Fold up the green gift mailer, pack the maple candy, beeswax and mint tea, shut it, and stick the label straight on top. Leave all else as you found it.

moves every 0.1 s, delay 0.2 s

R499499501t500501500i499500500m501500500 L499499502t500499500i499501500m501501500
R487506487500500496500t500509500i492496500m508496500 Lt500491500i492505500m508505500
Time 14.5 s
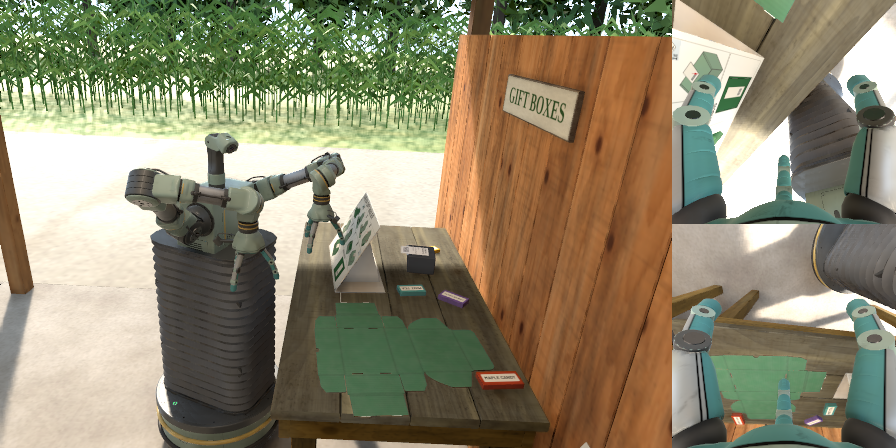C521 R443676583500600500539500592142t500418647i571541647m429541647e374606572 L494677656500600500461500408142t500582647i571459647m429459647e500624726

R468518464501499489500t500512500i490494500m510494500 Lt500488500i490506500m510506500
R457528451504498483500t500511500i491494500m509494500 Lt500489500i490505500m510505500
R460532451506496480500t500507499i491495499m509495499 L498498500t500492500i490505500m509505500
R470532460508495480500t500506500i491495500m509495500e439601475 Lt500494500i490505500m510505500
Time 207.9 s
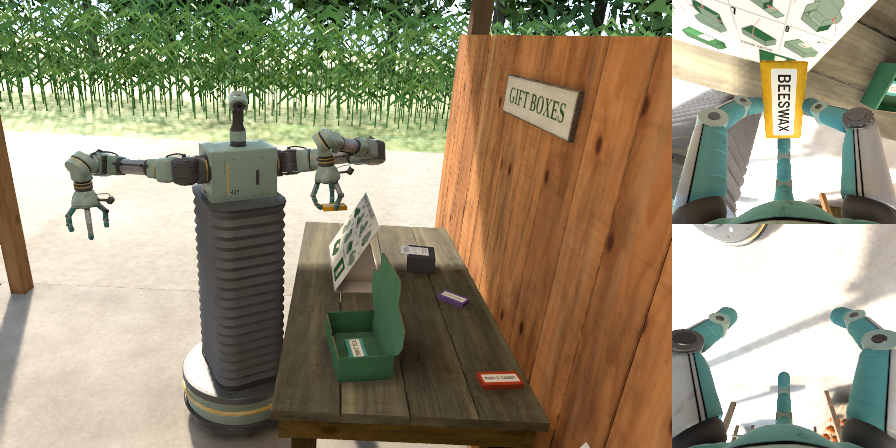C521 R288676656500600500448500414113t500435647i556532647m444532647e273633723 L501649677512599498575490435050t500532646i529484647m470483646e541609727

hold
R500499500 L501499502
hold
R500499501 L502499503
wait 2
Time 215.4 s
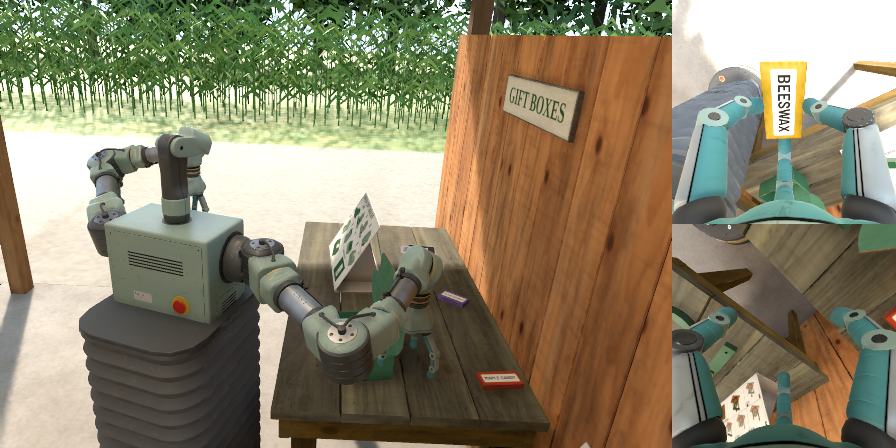C521 R555675488500600500598500521113t500435647i556532647m444532647e514634434 L388649631493599510496490599050t500532646i528484647m469483646e324609625

R576512512e549514544
R571517525500501497500e548514548
R566520534499501496500e547512553
R559524542499502495500e542509553
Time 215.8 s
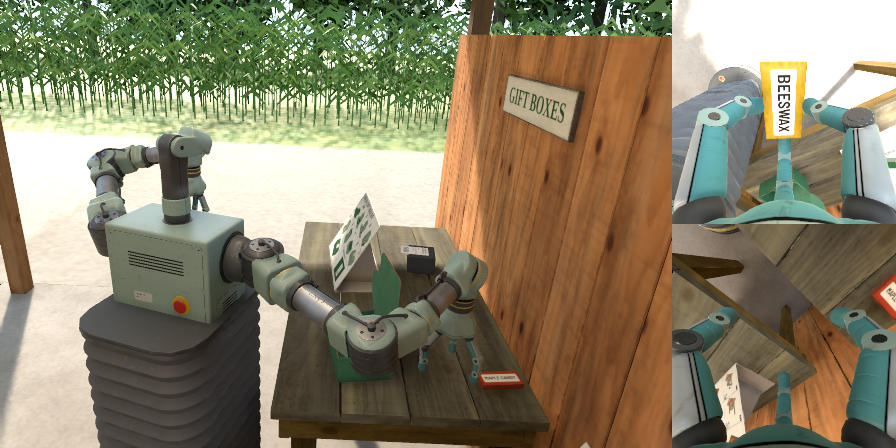C521 R582678490499600500598501521113t500435647i556532647m444532647e532639450 L388649631493599510496490599050t500532646i528484647m469483646e324609625

R554527548499502494500
R549529553500503492500
R546531556500503490500
R544532557500504488500
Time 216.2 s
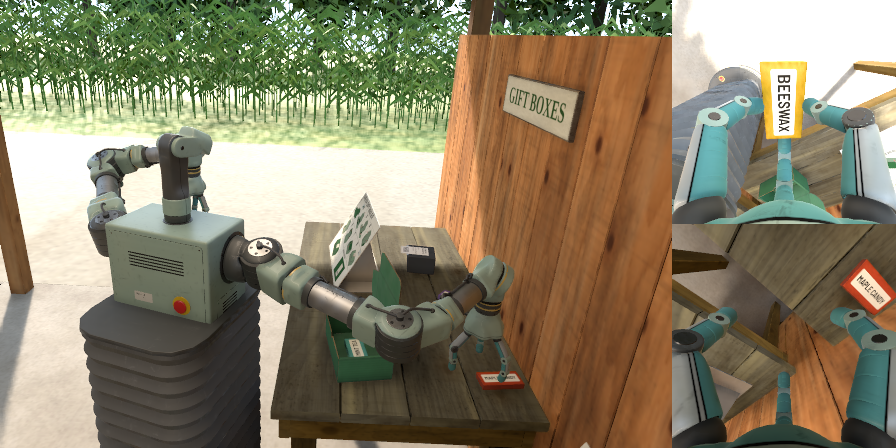C521 R601687503502600500598498519113t500435647i556532647m444532647e544640466 L388649631493599510496490599050t500532646i528484647m469483646e324609625

R543533556500505487500
R545533553501505487500
R546531548501505488500
R536523534501503491500
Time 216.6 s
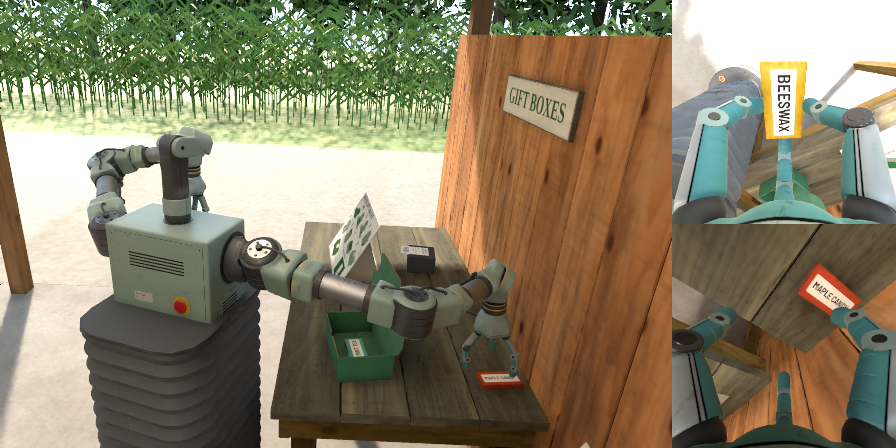C521 R615697522513599499598487514114t500435647i556532647m444532647e551634482 L388649631493599510496490599050t500532646i528484647m469483646e324609625

R522512519
R508504507
R501499501501500498500 Lm504502499
hold
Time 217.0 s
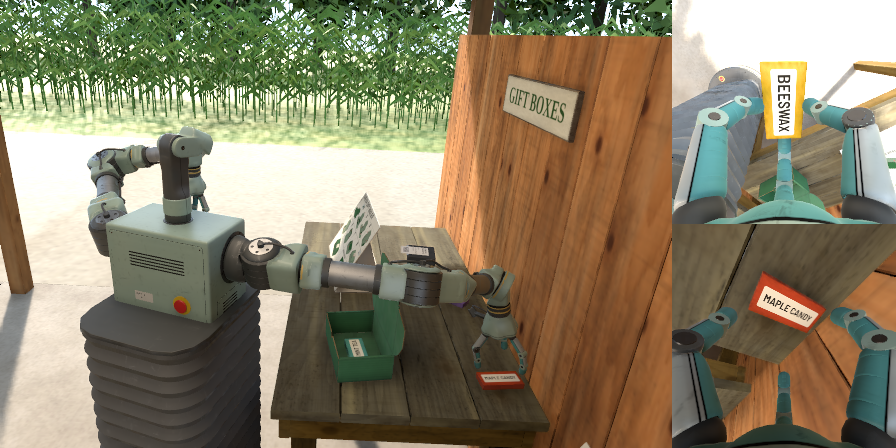C521 R626705533521598499597479511114t500435647i556532647m444532647e555631496 L388649631493599510496490599050t500532646i528484647m469483646e324609625

hold
hold
R495509503500500505500t500508500i496497500m504498500
R492520505501499510500
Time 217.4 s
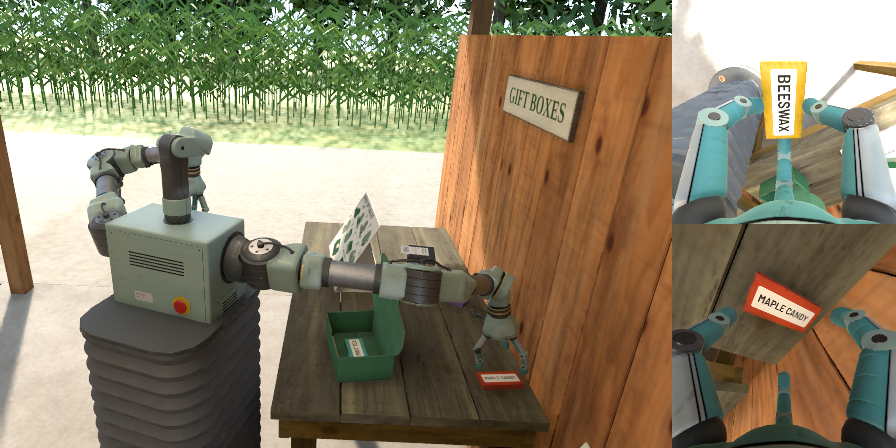C521 R626705533523597500597478510114t500435647i556532647m444532647e555631496 L388648630493599510496490599050t500532646i528484647m469483646e324609625

R491527506501499513500i496497500m504497500
R492529506502499512500t500501500i495498500m504497500e503519543
R494527505i495498500m504497500e503524534
R495526502501500505500t500501500i495498500m505498500e499526526
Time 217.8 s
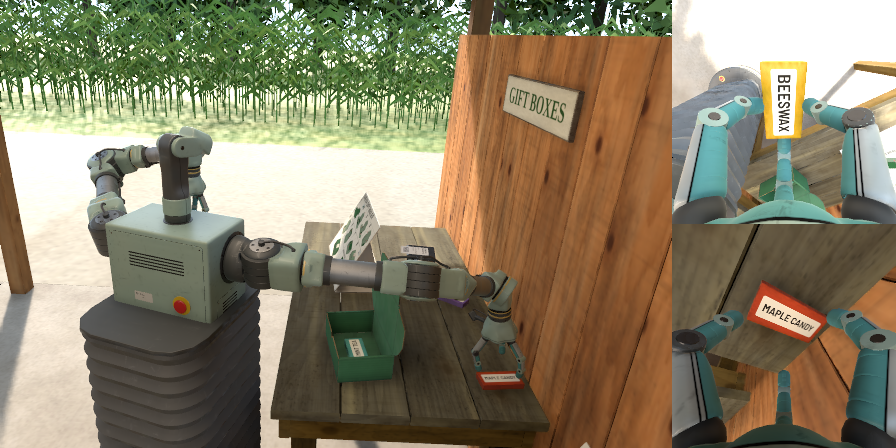C521 R624711534513599500599487511102t500442647i552530647m448530647e556633506 L388649631493599510496490599050t500532646i528484647m469483646e324609625

R496524500t500502500i496497500m505498500
R497522499t500503500i496497500m505498500
R498514500t500503500i496497500m504497500
R498507499t500503500i495498500m504497500
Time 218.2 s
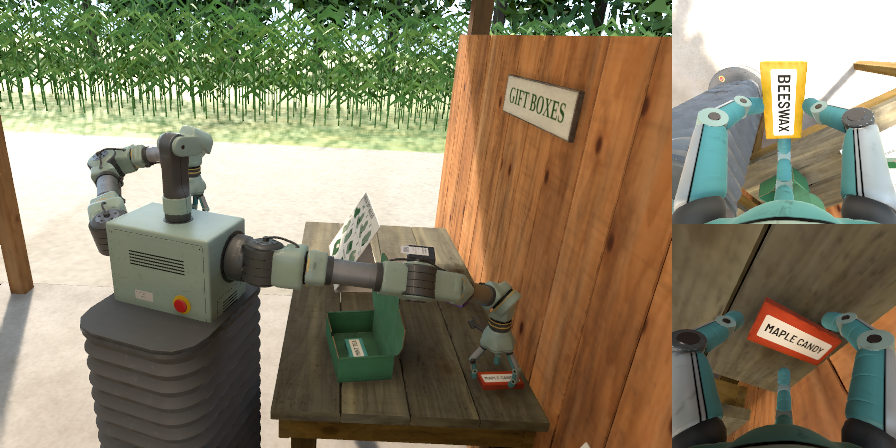C521 R623720535507600501599493511093t500444647i546527646m454527647e555640513 L388649631493599510496490599050t500532646i528484647m469483646e324609625

Rt500503500i495498500m504497500
Rt500504500i496498500m504498500
Rt500505500i496497500m504498500
Rt500505500i496497500m504498500
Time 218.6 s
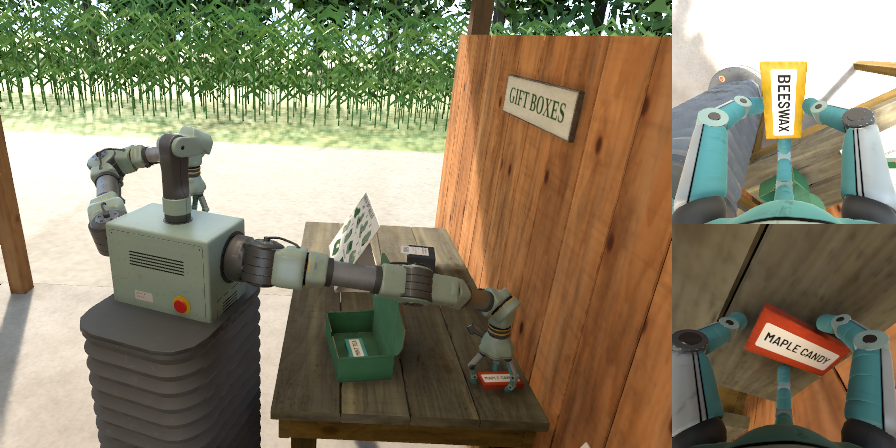C521 R623723535506600501599493511083t500446647i541524647m459524647e555642515 L388649631493599510496490599050t500532646i528484647m469483646e324609625

Rt500505500i496497500m504498500
Rt500505500i496498500m504498500
Rt500505500i496498500m504498500
Rt500505500i496498500m504497500
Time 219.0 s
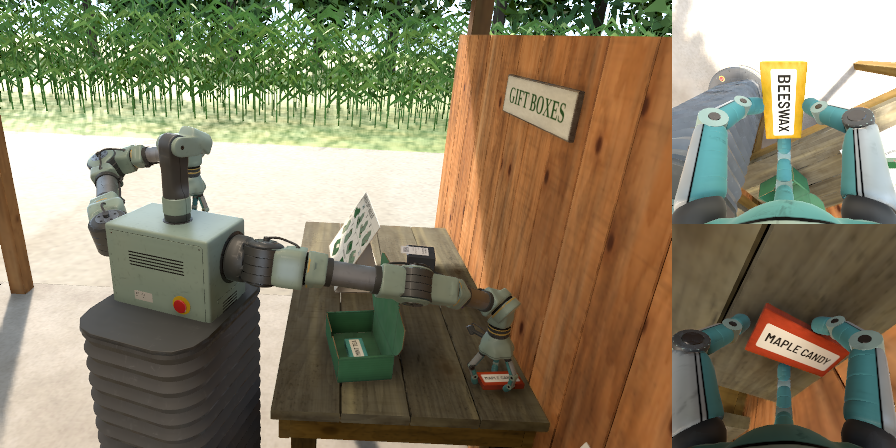C521 R623723535506600501599494511074t500450646i537521647m463521647e555642515 L388649631493599510496490599050t500532646i528484647m469483646e324609625

Rt500505500i500501500m499500500
Rt500505500i500501500m500501500
Rt500501500i498500500m502500500
Rt500503500i493496499m508496499
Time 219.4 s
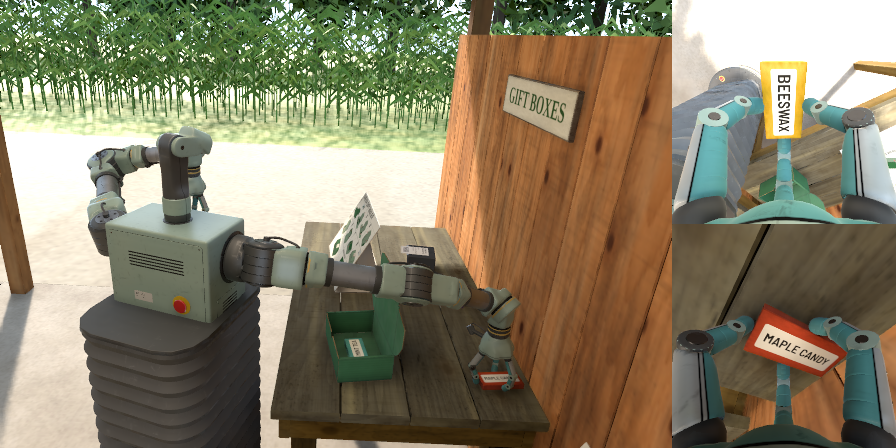C521 R623723535506600501599494511070t500455647i536521647m463521647e555642515 L388649631493599510496490599050t500532646i528484647m469483646e324609625

Rt500506499i489493497m512493497
Rt500509499i487492497m513493497
Ri487494497
Ri488495497
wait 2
R499493499
R499486499
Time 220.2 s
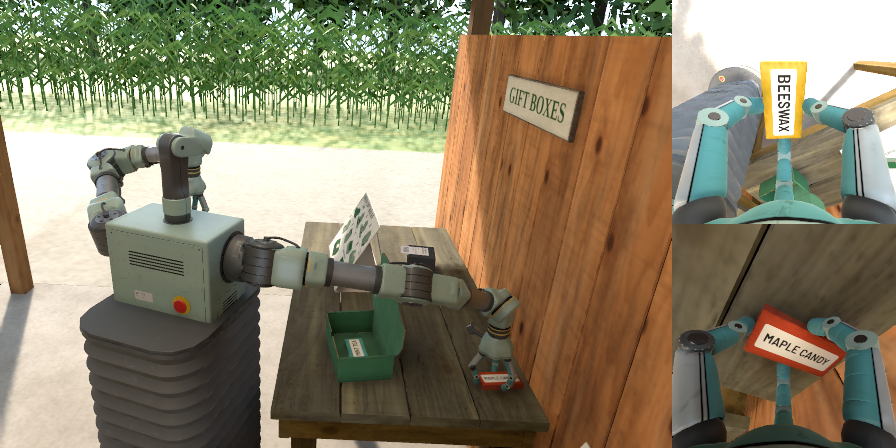C521 R623723535506600501599494511066t500455647i534519646m465519646e555642515 L388649631493599510496490599050t500532646i528484647m469483646e324609625

R498473498
R495463496
R487458484500498499500
R477460471500496500500
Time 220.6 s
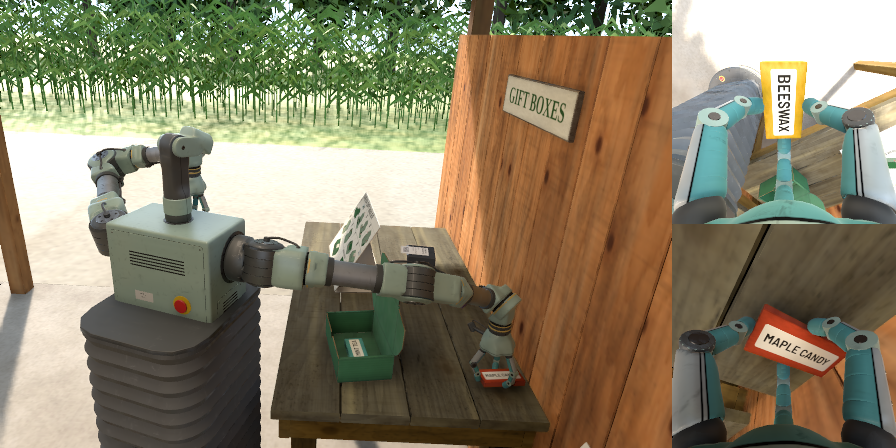C521 R623717535507600501599493511066t500456647i534519646m465519646e556637510 L388649631493599510496490599050t500532646i528484647m469483646e324609625

R468463457500492500500
R459466447501484500500
R453468441500474500500
R447471438500464500500e460510415
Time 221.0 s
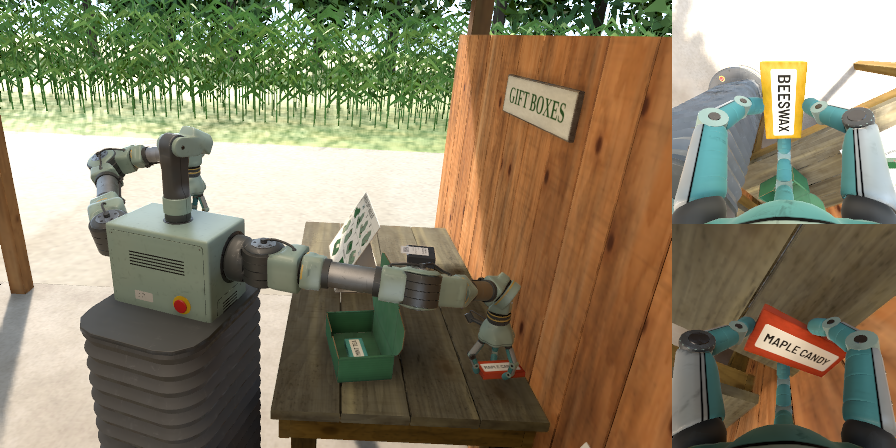C521 R616706524507600501598493518066t500456647i534519646m465519646e553632486 L388649631493599510496490599050t500532646i528484647m469483646e324609625

R443476438500456500500e455512422
R439482439500451500500e450515428
R435487442500447501500e446515435
R431491446501445502500e442516441
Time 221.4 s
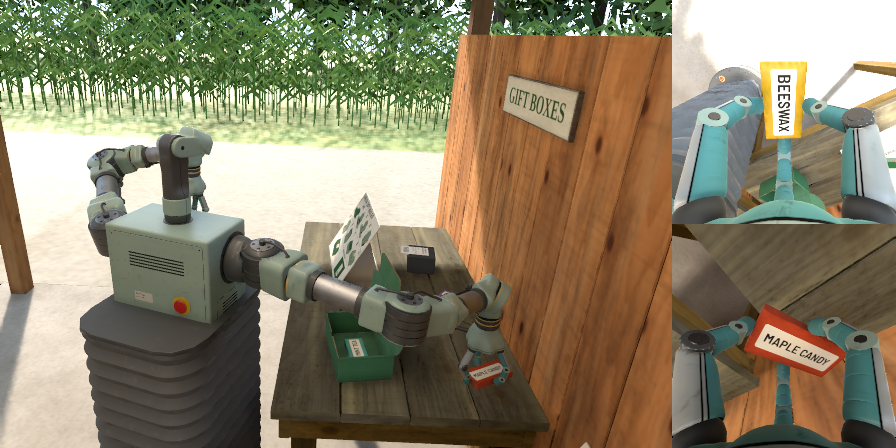C521 R602699506507600504586493551066t500456647i534519646m465519646e543634465 L388649630493599510496490599050t500532646i528484647m469483646e324609625

R426494452501444504500e444513450
R422497461502445507500e445511457
R418497474503448509500e453506467
R416495489504453511500e458500473
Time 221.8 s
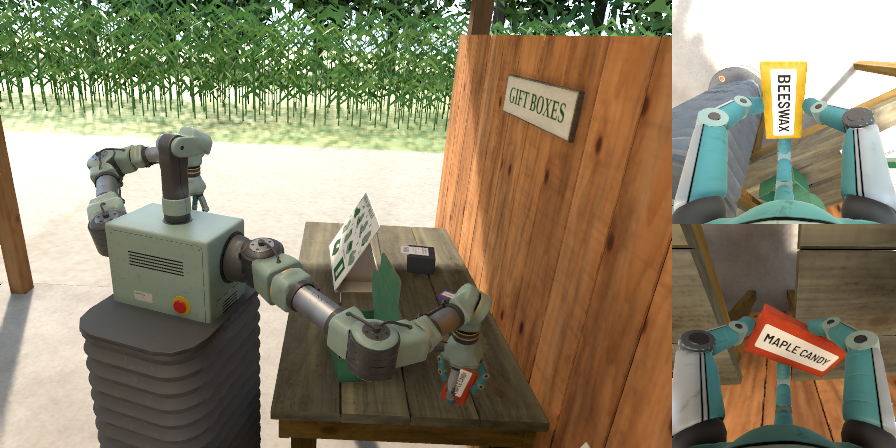C521 R578696487501600507537493593066t500456647i534519646m465519647e522640440 L388649630493599510496490599050t500532646i528484647m469483646e324609625

R416493506504461512500e468493480
R419491522504471512500i488496497e479489487
R423490537503481511500e493485495
R429490549502490511500e508482503
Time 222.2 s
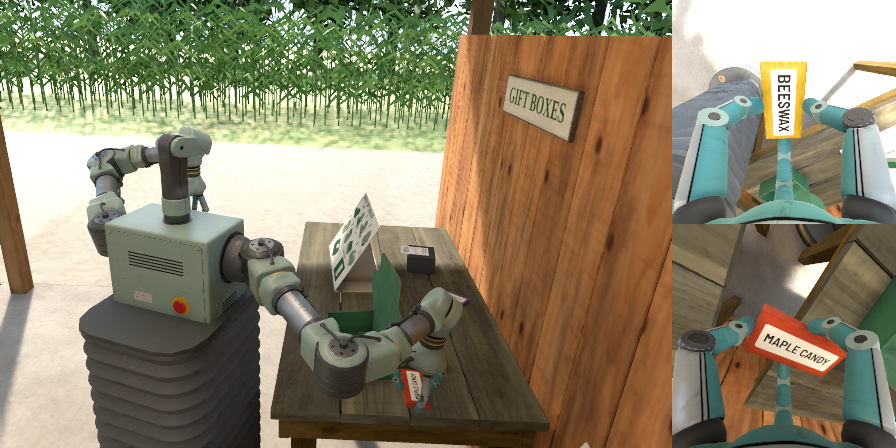C521 R552695485487599507493492599066t500456647i534519646m465519647e509640432 L388649631493599510496490599050t500532646i528484647m469483646e324609625

R437491559501496509500e523484511
R445492567501499506500e537486520
R456495573501500502500e552491534
R468497575501500500500e562494546
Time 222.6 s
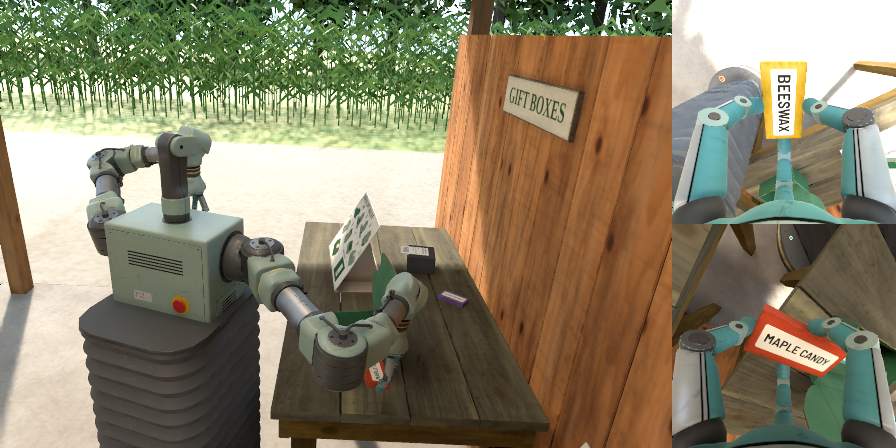C521 R531692501478597507486490598066t500456647i534520646m465519647e513635434 L388649631493599510496490599050t500532646i528484647m469483646e324609626

R481500575501500498500e567496556
R492503571500500496500e566496564
R500505568500499493500e561495569
R506507566500500490500t500508498i488494497m513495497e554497571 Lm504504498
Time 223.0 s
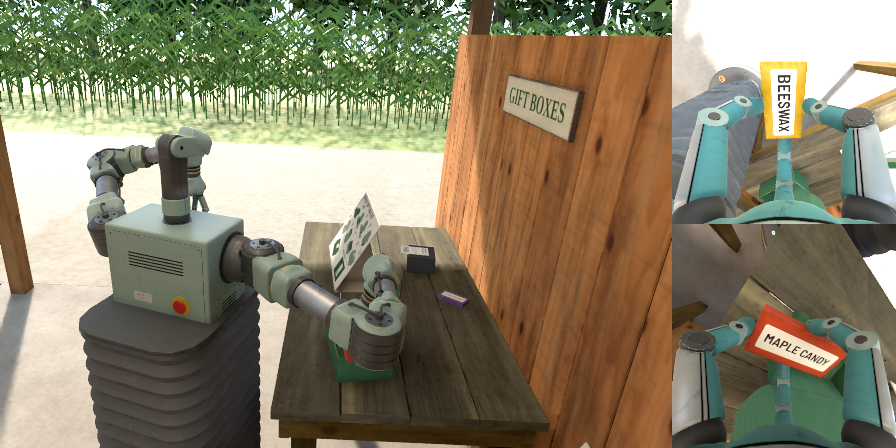C521 R523692524480598507485490598066t500456647i534520646m465519647e532634450 L388649631493599510496490599050t500532646i528484647m469483646e324609625

R510508564500500488500
R514508563501500487500
R513507554501500488500
R508504536
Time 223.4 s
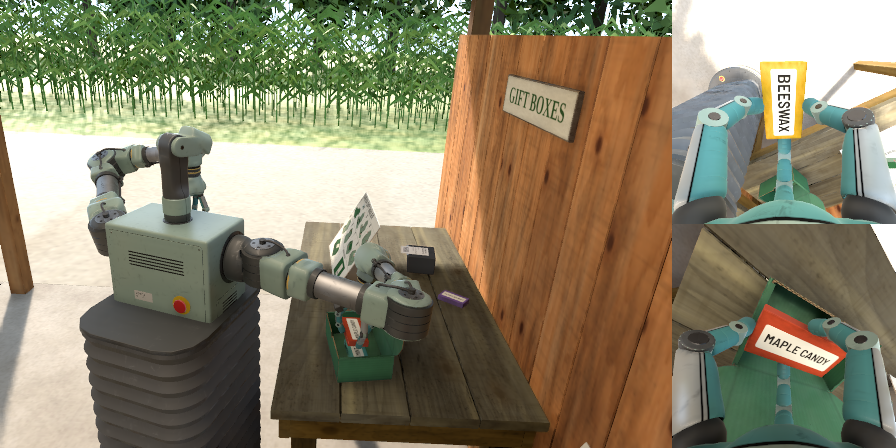C521 R526695545492599506484493598066t500456646i534520646m465520647e548632473 L388648631493599510496490599050t500532646i528484647m469483645e324609625

hold
hold
hold
hold
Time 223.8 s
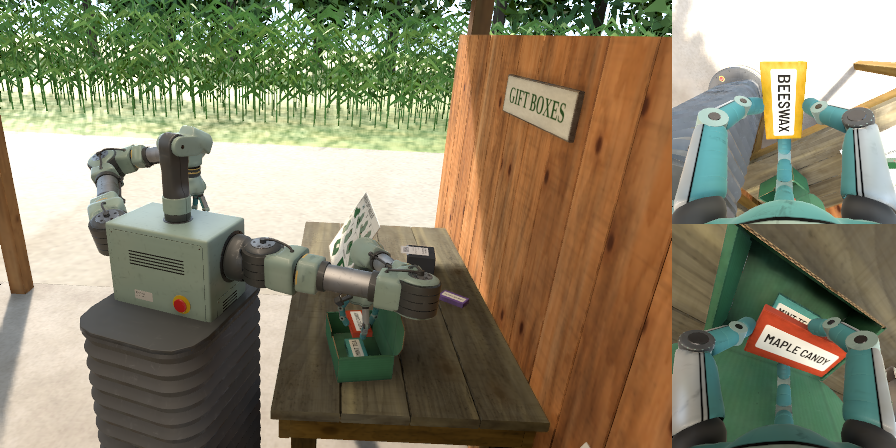C521 R528697554499600507484493598066t500456646i534520646m465520647e552631484 L388649631493599510496490599050t500532646i528484647m469483645e324609625

R500511500
R501523501
R501535501
R500538501
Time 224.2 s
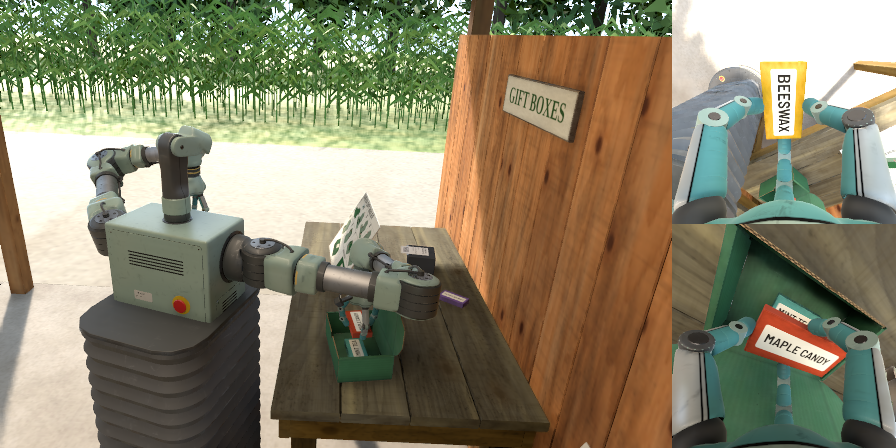C521 R528699554499600507484493598066t500456646i534520646m465520647e552631484 L388649631493599510496490599050t500532646i528484647m469483645e324609625

R499537500
R499534499
R499528499
R499522499
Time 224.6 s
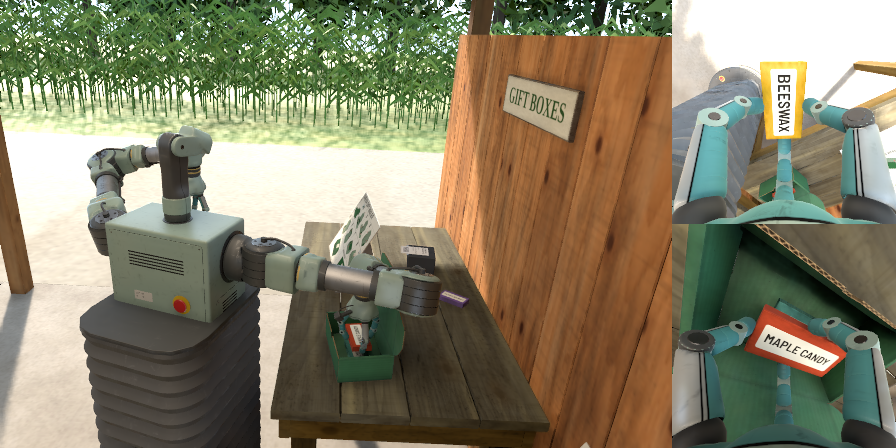C521 R529712555498600507484493598066t500456646i534520646m465520647e553632487 L388649631493599510496490599050t500532646i528484647m469483645e324609625

R499513499
Lm504503499
hold
hold
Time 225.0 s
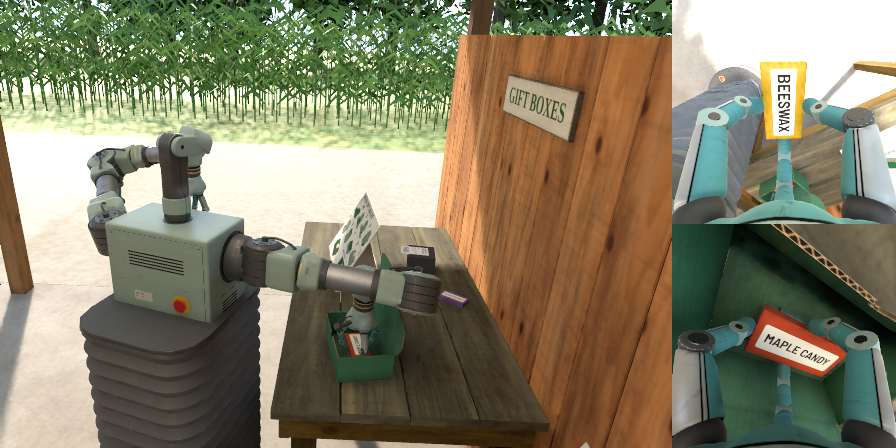C521 R529718555499600507484493598066t500456646i534520646m465520647e553633489 L388649631493599510496490599050t500532646i528484647m469483645e324609625

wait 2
Rt500506499i491497498m510496498
Rt500502500i497499500m503499500
Rt500499500i501500500m499500500
Rt500498500i501501500m498501500
Rt500497500i502501500m497501500
R499499499t500496500i503502500m497502500
Rt500494500i508505500m493504500
Rt500497500i507504500
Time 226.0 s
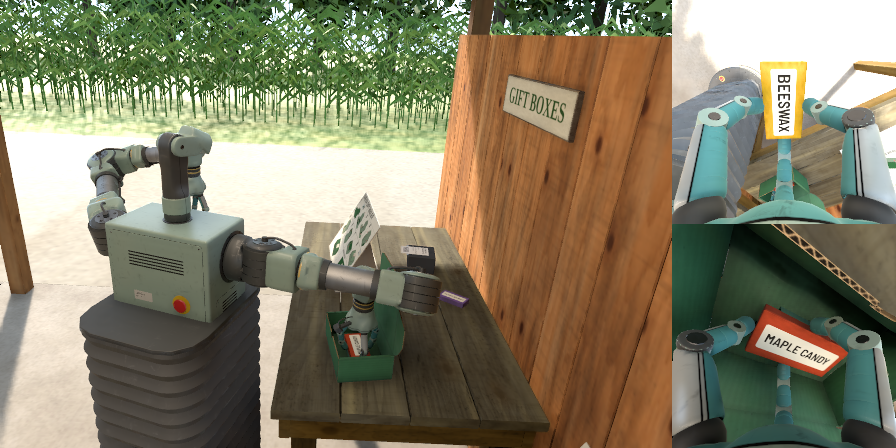C521 R529718555499600507484493598072t500454646i537521647m462521647e553633489 L388649631493599510496490599050t500532646i528484647m469483645e324609625

hold
hold
R499496500
R499485500
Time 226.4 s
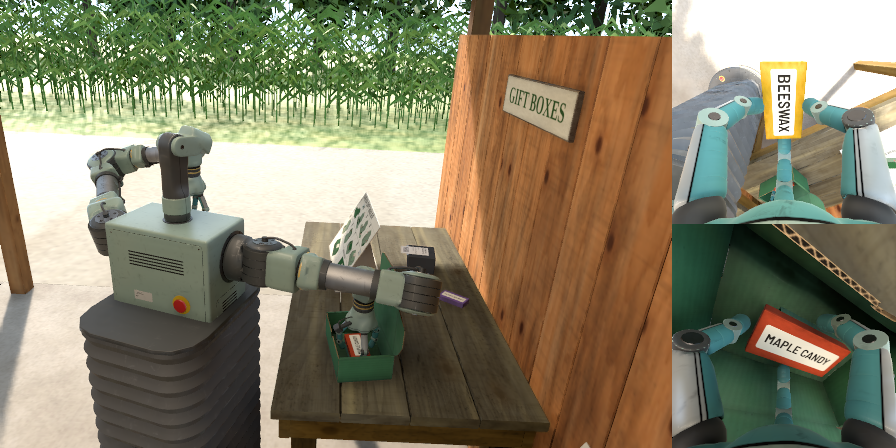C521 R529718555499600507484493598084t500450646i544525647m456525647e553633489 L388649631493599510496490599050t500532646i528484647m469483645e324609625

R499471500
R499459499
R498454500500499499500
R494452505500493499500
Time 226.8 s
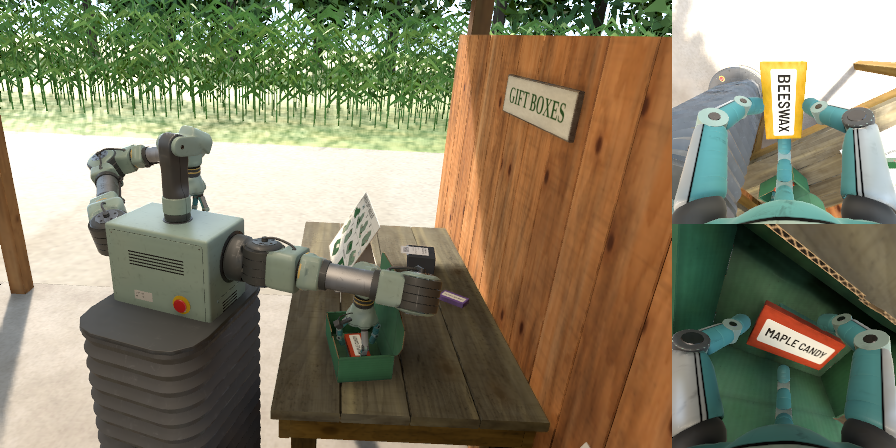C521 R529711555499600507484492598085t500450646i544525647m456525647e553632487 L388649631493599510496490599050t500532646i528484647m469483645e324609625

R488453512500485499500
R479459525500469498500
R469466536500455497500
R462472545500445496500e514491572 Le502500500
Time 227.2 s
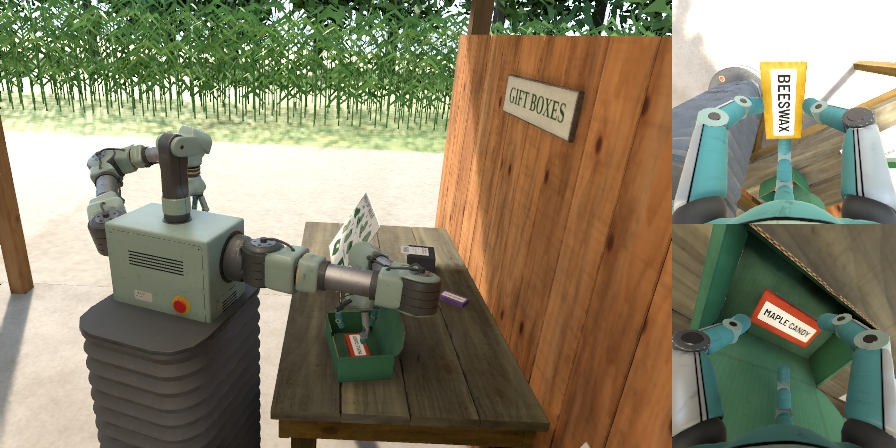C521 R527699557499600508475492597085t500450646i544525647m456525647e553631486 L388648630493599510496490599050t500532646i528484647m469483645e324609625

R459476548500441495500
R459477548500439495500
R461478545501442496500
R471483533501457497500
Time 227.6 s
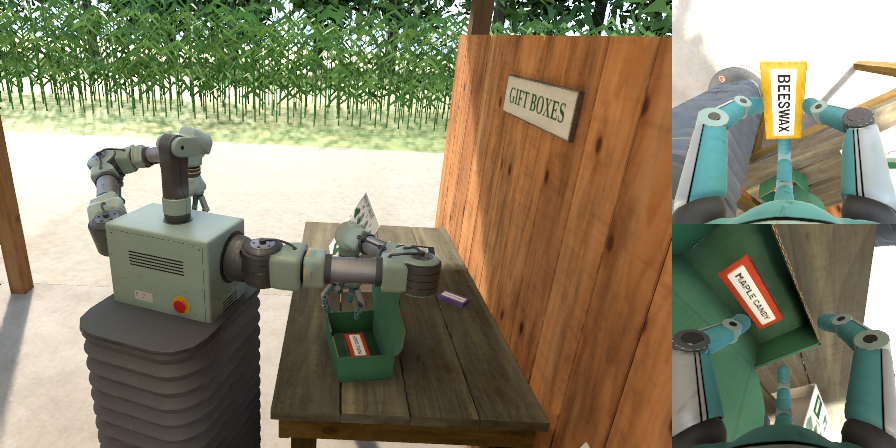C521 R514689572499600507421495561085t500450646i544525647m456525647e556628511 L388649631493599510496490599050t500532646i528484647m469483645e324609625

R482490518
hold
R498498500500498500500 Lm504502500
hold
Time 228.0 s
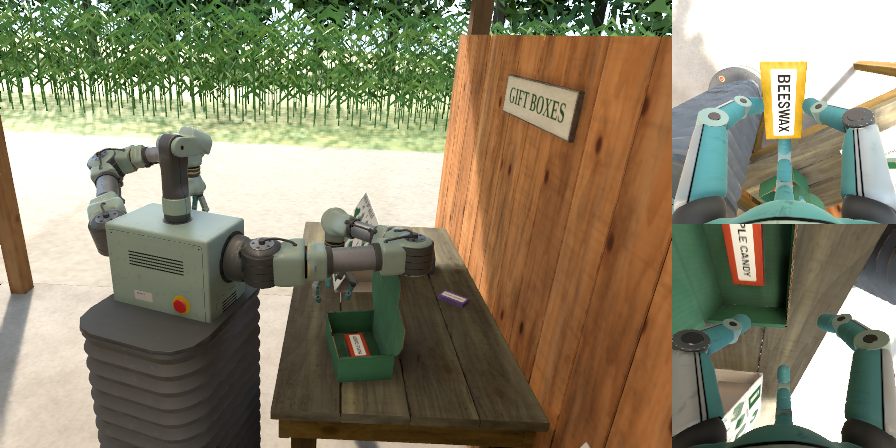C521 R506685580499600507404497528085t500450646i544525647m456525647e555626524 L388649631493599510496490599050t500532646i528484647m469483645e324609625

hold
hold
B500500498
B499500491
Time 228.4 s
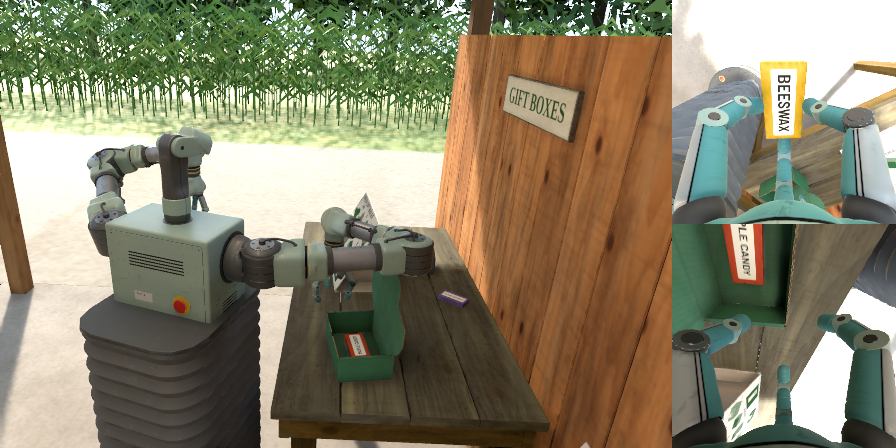C521 R506685580499600507404497527085t500450646i544525647m456525647e555625525 L388649631493599510496490599050t500532646i528484647m469483646e324609625

B498501481
B497501470
B496502460
B494502451
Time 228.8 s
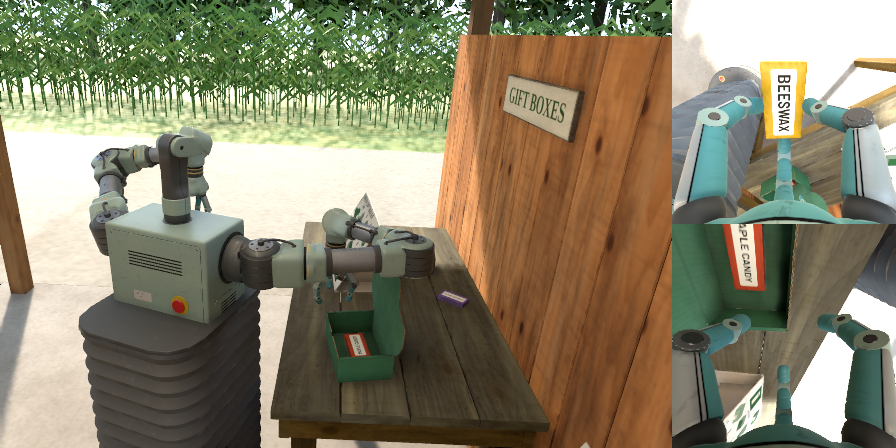C521 R508685575499600507405497531085t500450646i544525647m456525647e555625518 L393649631494599510501490599050t500532646i528484647m469483646e329609629

B493502442
B493502434
B493503428
B492504422
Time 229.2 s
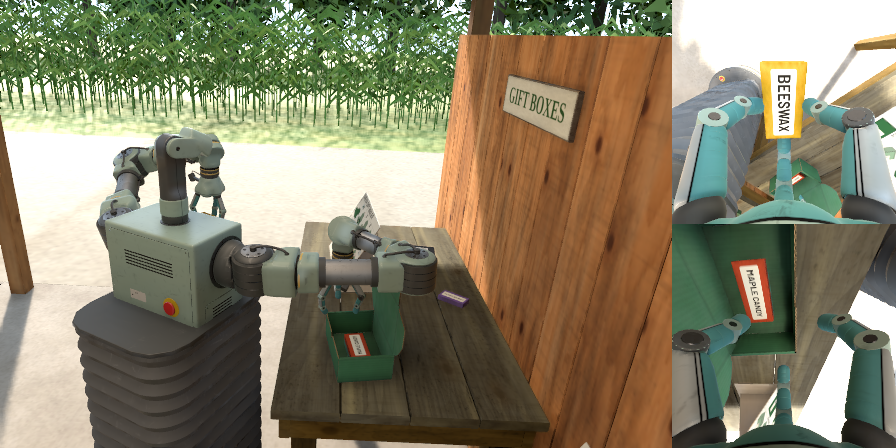C521 R514685560500600507410497544085t500450646i544525647m456525647e553625501 L406649631495599511514490599050t500532646i528484647m469483646e340609635

B491504418
B491504414
B490504413
B490504412
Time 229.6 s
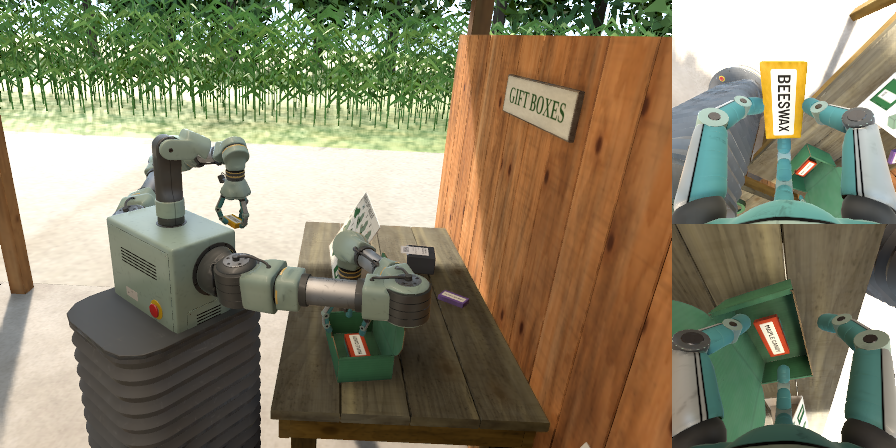C521 R518685530502600507424497565085t500450646i544525647m456525647e539625459 L431649625498599512538490592050t500532646i528484647m469483646e371609647

B491504413
B491503415
B491503419
B492503424
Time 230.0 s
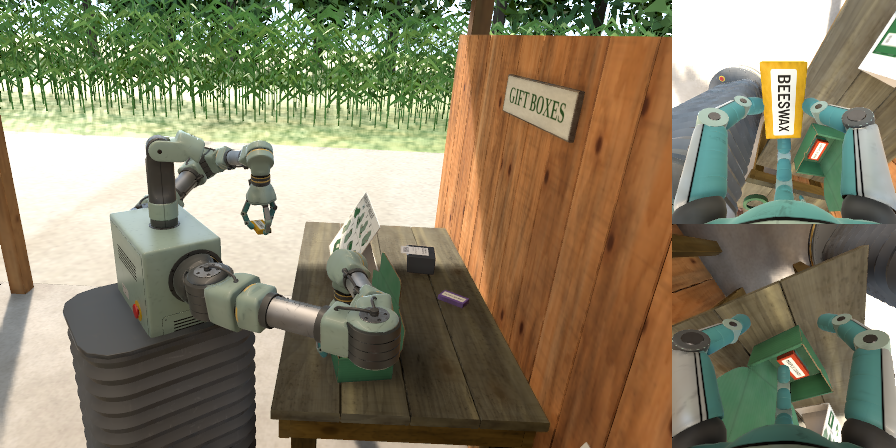C521 R515685500503600506442497581085t500450646i544525647m456525647e518625427 L454648613501599512559490580050t500532646i528484647m469483646e400609649

B493504430
B493503437
B494502445
B495502453
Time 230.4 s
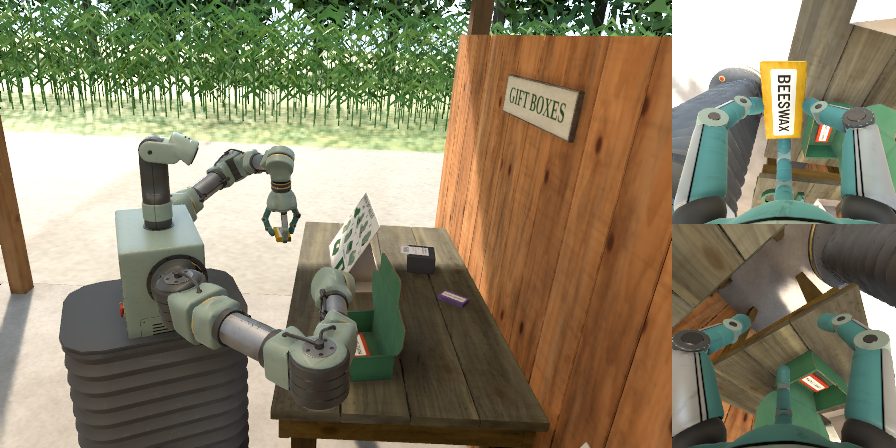C521 R507685477504600505459497591085t500450646i544525647m456525647e496625405 L470649600503599511574490567050t500532646i528484647m469483646e424609646

Lm504504498 B496502463
B497501473
B498500484
hold
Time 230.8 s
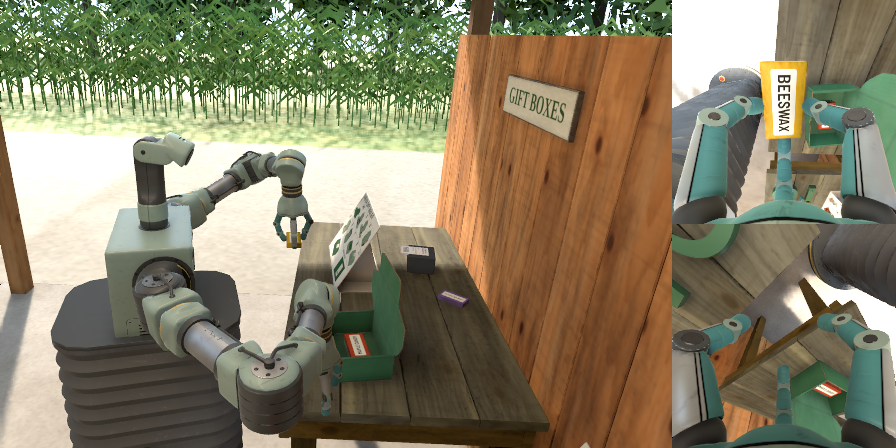C521 R500685465505600505469497595085t500450646i544525647m456525647e482625394 L477649592505599511581490558050t500532646i528484647m469483645e437609642

hold
hold
hold
hold
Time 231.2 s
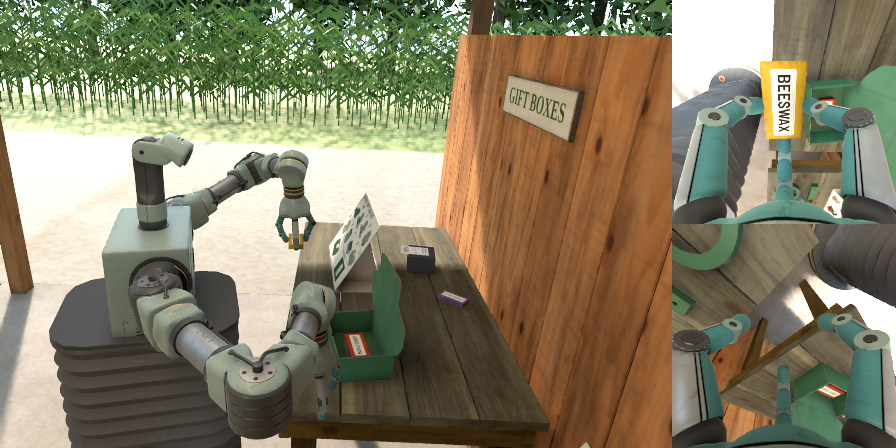C521 R500685464505600505470497595085t500450646i544525647m456525647e480625393 L478649591505599511581490557050t500532646i528484647m469483645e439609642

hold
L516509486
L534519472500499500500
L550530460
L556534457500498500500
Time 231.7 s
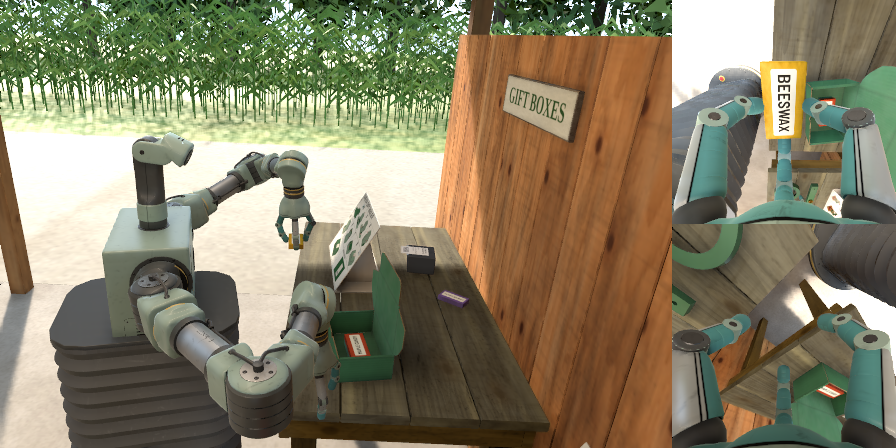C521 R500685464505600504470497595085t500450646i544525647m456525647e480625393 L478649591505599511581490557050t500532646i528484647m469483645e439609641

L556537457500498500500
L554539458500497499500
L551543460500497499500
L550546462500497499500
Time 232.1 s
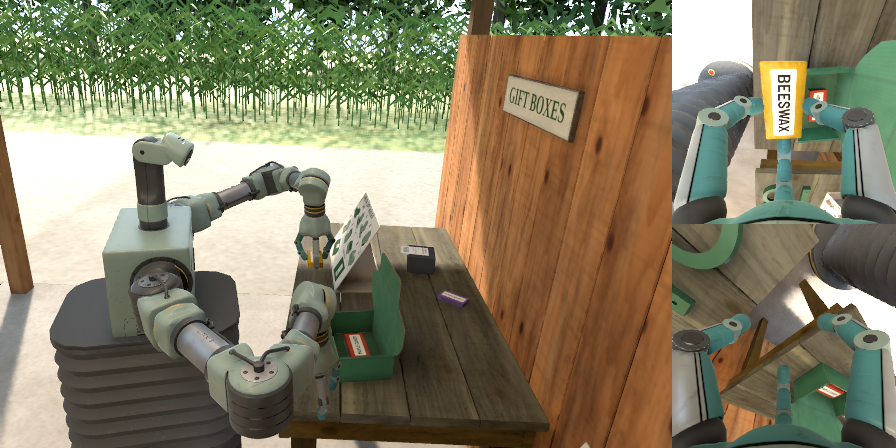C521 R500685464505600504470497595085t500450646i544525647m456525647e480625393 L498661577503599511580491559050t500532646i528484647m469483645e459616626

L549549464500497499500
L547553466500497499500
L543557469500497499500
L537562474500497499500
